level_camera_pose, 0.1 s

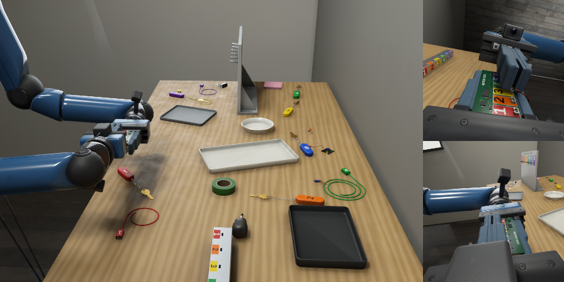R -237 441 1024, 8 5 100, 100 -5 -8, 2. L -222 475 996, -7 0 -100, -100 0 7, 37. Base. Camera 617, 0 42 91, 100 1 0
R441610506508505600600495492002 L444619499493500400400500507037 B500500500

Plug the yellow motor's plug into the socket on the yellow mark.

R441610506508505600600495492000 L444619499493500400400500507026
